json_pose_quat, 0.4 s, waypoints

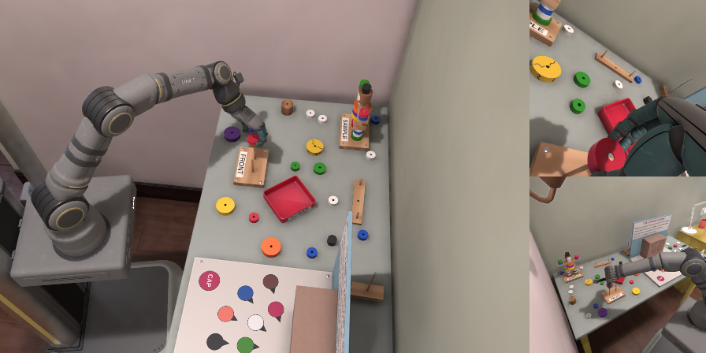R 529 238 879, 1 1 -100, 75 -66 0, 32, tips 13 16 105, 17 61 106, 3 60 105. Base. Camera 497 -635 1961, 4 56 -83, 100 -8 -1
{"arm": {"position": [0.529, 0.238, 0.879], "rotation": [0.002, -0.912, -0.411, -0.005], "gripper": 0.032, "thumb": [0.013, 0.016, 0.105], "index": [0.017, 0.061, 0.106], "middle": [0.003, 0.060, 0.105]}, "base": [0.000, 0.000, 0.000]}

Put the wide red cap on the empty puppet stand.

{"arm": {"position": [0.529, 0.237, 0.841], "rotation": [0.009, -0.911, -0.411, -0.026], "gripper": 0.017, "thumb": [0.013, 0.024, 0.104], "index": [0.018, 0.056, 0.105], "middle": [0.004, 0.058, 0.105]}}
